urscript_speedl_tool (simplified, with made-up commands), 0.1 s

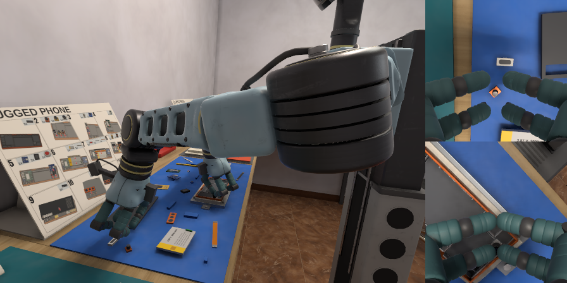R 44 302 656, 22 96 14, 54 0 -84, 0, tips 19 -7 109, 19 8 109, -19 9 109, -19 -8 109. L -171 287 424, -25 97 5, 18 0 98, 10, tips 19 13 109, 19 -13 109, -19 -13 109, -19 13 109. Base. Camera 326, 1 21 98, 100 -6 0

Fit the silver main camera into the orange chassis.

right: speedl(in_tool([0.006, -0.002, -0.024, 0.00, 0.00, 0.00]), a=5)
right: rq_move(255)
right: set_thumb([0.000, 0.000, 0.000])
right: set_index([0.000, 0.012, -0.017])
right: set_middle([0.000, 0.005, -0.017])
right: set_ring([0.000, -0.006, -0.017])
left: speedl(in_tool([0.000, 0.000, 0.000, 0.00, 0.00, 0.00]), a=5)
left: rq_move(232)
left: set_thumb([0.000, 0.000, 0.000])
left: set_index([0.000, 0.000, 0.000])
left: set_middle([0.000, 0.000, 0.000])
left: set_ring([0.000, 0.000, 0.000])
set_base([0.000, 0.000, 0.00])
